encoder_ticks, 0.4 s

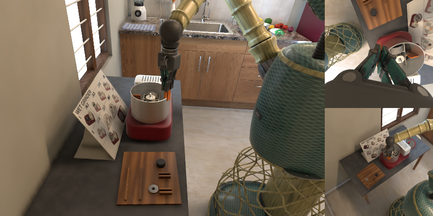R joints 146 28 47 117 132 66 6, 598 -70 338, -1 1 -100, 81 -59 -1, 5. Torso joints 542. Base. Camera 651 792 803, -3 -83 -56, -100 1 5
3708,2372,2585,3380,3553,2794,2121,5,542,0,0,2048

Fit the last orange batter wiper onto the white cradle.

3791,2409,2446,3395,3577,2772,2384,0,542,0,0,2048
